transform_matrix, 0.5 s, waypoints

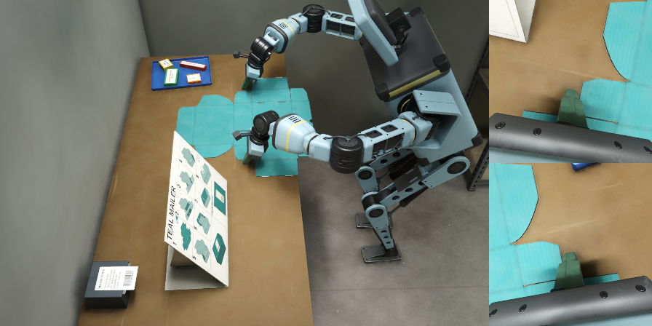R 669 -221 15, 37 0 -93, -1 -100 0, 0. L 674 217 15, 37 -2 -93, -1 -100 1, 0. Base. Camera 659 1433 1323, 1 -68 -74, -100 2 -4
right matrix: 0.927 -0.010 0.374 0.669 -0.008 -1.000 -0.005 -0.221 0.374 0.001 -0.927 0.015; gripper: 0.000
left matrix: 0.927 -0.009 0.374 0.674 -0.003 -1.000 -0.016 0.217 0.374 0.014 -0.927 0.015; gripper: 0.000
base: 0.000 0.000 0.000

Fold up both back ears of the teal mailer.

right matrix: 0.928 -0.010 0.374 0.669 -0.010 -1.000 -0.003 -0.210 0.374 0.000 -0.928 0.027
left matrix: 0.928 -0.009 0.372 0.673 -0.002 -1.000 -0.019 0.206 0.372 0.017 -0.928 0.026
base: 0.000 0.000 -0.001
